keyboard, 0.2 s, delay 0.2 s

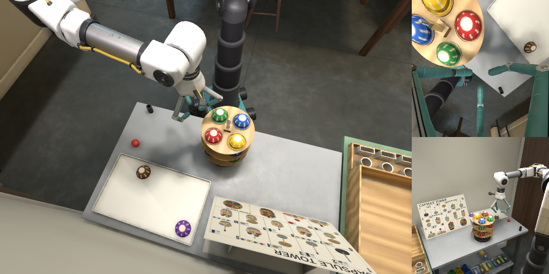R -51 670 396, 0 100 0, -100 0 7, 38, tips 0 -25 168, 22 13 168, -22 13 168. Base. Camera 879, -1 91 41, 100 1 0

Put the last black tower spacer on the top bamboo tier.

> a34 f27 w17 q1 x1
